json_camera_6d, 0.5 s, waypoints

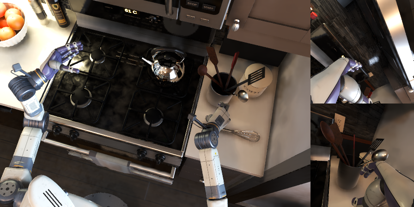R 264 36 1355, 0 -14 99, 74 -66 -9, 63, tips 15 8 125, 24 86 125, 6 86 125, -10 40 66, -22 39 60. L -282 -167 1098, 100 -7 -5, 4 89 -45, 96, tips 15 12 123, 21 -106 124, 4 -106 125, -13 -107 122, -28 -104 102. Base. Camera 1414, 1 -38 -93
{"right": {"position": [0.264, 0.036, 1.355], "rotation": [-0.669, -0.736, -0.102, 0.743, -0.663, -0.088], "gripper": 0.063, "thumb": [0.015, 0.008, 0.125], "index": [0.024, 0.086, 0.125], "middle": [0.006, 0.086, 0.125], "ring": [-0.010, 0.040, 0.066], "little": [-0.022, 0.039, 0.060]}, "left": {"position": [-0.282, -0.167, 1.098], "rotation": [-0.077, -0.450, -0.889, 0.043, 0.890, -0.454], "gripper": 0.096, "thumb": [0.015, 0.012, 0.123], "index": [0.021, -0.106, 0.124], "middle": [0.004, -0.106, 0.125], "ring": [-0.013, -0.107, 0.122], "little": [-0.028, -0.104, 0.102]}, "base": [0.000, 0.000, 0.000]}

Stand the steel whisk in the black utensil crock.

{"right": {"position": [0.364, 0.093, 1.353], "rotation": [-0.873, -0.482, 0.074, 0.483, -0.876, -0.010], "gripper": 0.064, "thumb": [0.015, 0.008, 0.125], "index": [0.024, 0.086, 0.125], "middle": [0.006, 0.086, 0.125], "ring": [-0.010, 0.040, 0.066], "little": [-0.021, 0.039, 0.060]}, "left": {"position": [-0.282, -0.168, 1.098], "rotation": [-0.077, -0.451, -0.889, 0.044, 0.890, -0.455], "gripper": 0.096, "thumb": [0.015, 0.012, 0.123], "index": [0.021, -0.106, 0.124], "middle": [0.004, -0.106, 0.125], "ring": [-0.013, -0.107, 0.122], "little": [-0.028, -0.104, 0.102]}, "base": [0.000, 0.000, 0.000]}
